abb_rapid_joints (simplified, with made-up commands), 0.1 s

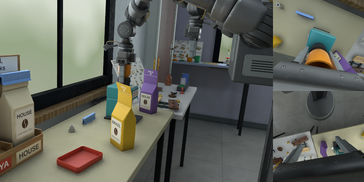R joints 117 15 -75 144 -79 33 -135, 300 -104 306, 0 0 -100, 0 100 0, 110. L joints 115 -1 -128 83 -55 29 0, 567 57 182, 0 0 -100, 9 -100 0, 64. Torso joints 695. Base. Camera 190 1073 364, 29 -93 -21, -95 -31 7
T_ROB_R: MoveAbsJ [117.5,15.1,-75.3,143.7,-79.1,32.5,-134.5], v10, fine, tool0;
T_ROB_R: g_MoveTo 110.0;
T_ROB_L: MoveAbsJ [114.8,-0.5,-127.8,83.4,-54.8,28.8,-0.2], v10, fine, tool0;
T_ROB_L: g_MoveTo 64.4;
Set_torso [695.2];
Set_base [0.0,0.0,0.0];

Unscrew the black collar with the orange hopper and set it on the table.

T_ROB_L: MoveAbsJ [115.2,-0.8,-128.7,83.7,-53.7,29.1,-30.2], v40, fine, tool0;
